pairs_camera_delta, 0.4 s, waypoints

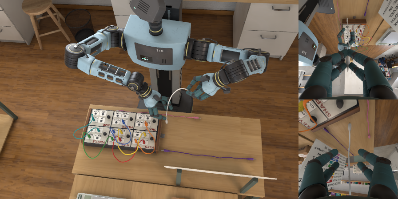R 75 62 1337, 62 64 44, 52 -76 38, 46, tips 19 -31 131, 19 31 131, -19 31 131, -19 -31 131. L 176 -30 1129, -59 31 75, -15 87 -47, 0, tips 19 3 131, 19 -6 131, -19 -11 130, -19 8 130. Base. Camera 1383, -8 -48 -87

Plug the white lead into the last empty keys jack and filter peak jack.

R: position x=+20 y=+16 z=+33 rotation rx=-0.5 ry=-1.2 rz=-2.7 grip=+1 index index_x=+0 index_y=+0 index_z=+0 middle middle_x=+0 middle_y=+0 middle_z=+0 ring ring_x=+0 ring_y=+0 ring_z=+0 | L: position x=-10 y=-33 z=-57 rotation rx=+0.3 ry=-1.2 rz=+0.4 thumb thumb_x=+0 thumb_y=-8 thumb_z=-4 index index_x=+0 index_y=+14 index_z=-7 middle middle_x=+0 middle_y=+11 middle_z=-5 ring ring_x=+0 ring_y=-11 ring_z=-5 | base forward=+0 left=+0 turn_left=+0.0
